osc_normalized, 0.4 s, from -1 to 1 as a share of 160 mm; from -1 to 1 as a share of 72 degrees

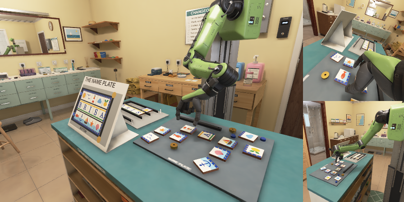R 358 -524 86, 13 -26 -96, -88 -48 1, 42, tips 15 8 125, 16 86 125, 7 44 74, -10 40 66. Base. Camera 878 -825 367, -91 27 -32, 30 95 -3

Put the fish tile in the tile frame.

[-0.003, -0.003, -0.103, 0.000, 0.000, 0.000, 0.13, 0.000, 0.000, 0.000, 0.000, 0.000, 0.000, 0.000, 0.000, 0.000, 0.000, 0.000, 0.000, 0.000, 0.000, 0.000]
